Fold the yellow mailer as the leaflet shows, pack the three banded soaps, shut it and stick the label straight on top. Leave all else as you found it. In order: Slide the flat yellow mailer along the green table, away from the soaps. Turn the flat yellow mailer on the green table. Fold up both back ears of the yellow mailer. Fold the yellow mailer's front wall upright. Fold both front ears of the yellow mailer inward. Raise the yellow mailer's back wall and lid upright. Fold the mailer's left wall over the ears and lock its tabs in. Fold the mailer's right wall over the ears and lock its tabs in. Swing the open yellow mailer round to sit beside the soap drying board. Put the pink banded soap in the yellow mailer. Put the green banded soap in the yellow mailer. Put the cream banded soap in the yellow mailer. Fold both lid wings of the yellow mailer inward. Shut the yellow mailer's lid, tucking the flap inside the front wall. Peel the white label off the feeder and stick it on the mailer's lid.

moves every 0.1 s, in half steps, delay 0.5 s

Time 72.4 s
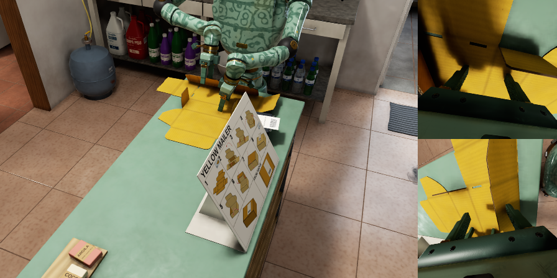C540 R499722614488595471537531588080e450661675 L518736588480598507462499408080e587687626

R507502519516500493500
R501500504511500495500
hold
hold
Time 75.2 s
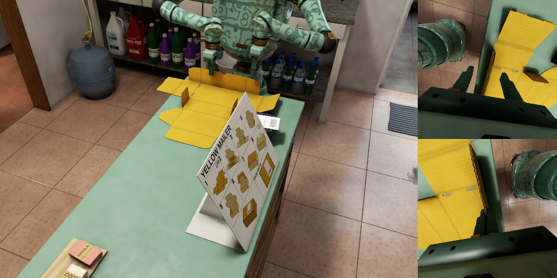C540 R505723630498600495537505593003e448659675 L555710618495600495463494407060e626677619

L484512463
L476502460
L466500461e461506493
L449500472e444508490
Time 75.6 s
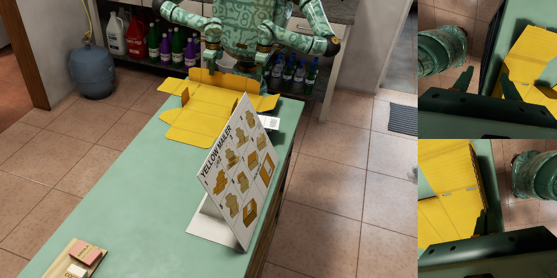C540 R505723630498600495537505593003e448659676 L561722621497600495463495407060e633684625

L434498485499500499486e432506489
L429498504
L433498519499500501478
L448498527
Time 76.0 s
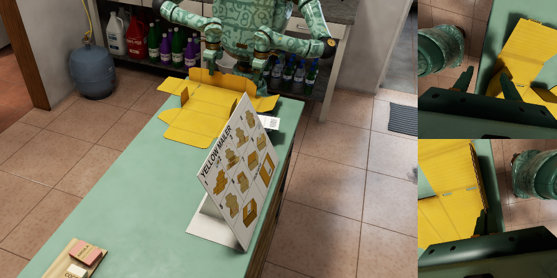C540 R505723630498600495539506592003e448659675 L557724614498600496463495407060e629686625

L462498527500500503489
L474498522
L483500516
hold
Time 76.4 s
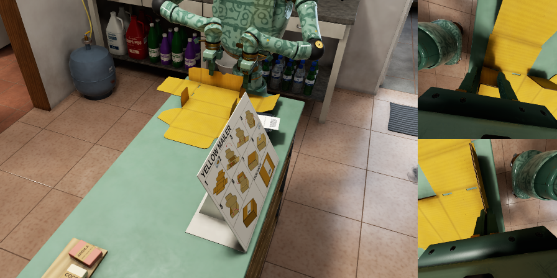C540 R505723630498600495538505593003e448659676 L543724612499600495463495407033e615687623

L498500504
L501500501500502500480
hold
L500498500
